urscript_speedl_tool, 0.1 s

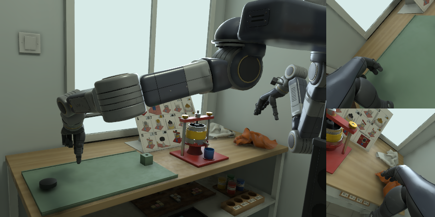R 503 229 1230, 0 100 0, -50 0 87, 96, tips 15 -12 123, 21 106 124, 4 106 125, -13 107 122, -28 104 102. L -280 346 888, 1 100 1, 30 0 -95, 75, tips 15 -2 124, 24 -92 125, 6 -91 125, -10 -40 66, -21 -39 59. Base. Camera 452, 1 18 98, 100 -6 0

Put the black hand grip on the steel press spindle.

speedl(in_tool([0.000, 0.000, 0.000, 0.00, 0.00, 0.00]), a=5) # right
rq_move(0) # right
set_thumb([0.000, 0.000, 0.000]) # right
set_index([0.000, 0.000, 0.000]) # right
set_middle([0.000, 0.000, 0.000]) # right
set_ring([0.000, 0.000, 0.000]) # right
set_little([0.000, 0.000, 0.000]) # right
speedl(in_tool([-0.208, 0.061, 0.066, 0.04, 0.00, -0.38]), a=5) # left
rq_move(57) # left
set_thumb([0.000, 0.000, 0.000]) # left
set_index([0.000, 0.000, 0.000]) # left
set_middle([0.000, 0.000, 0.000]) # left
set_ring([0.000, 0.000, 0.000]) # left
set_little([0.000, 0.000, 0.000]) # left
set_base([0.000, 0.000, 0.00])
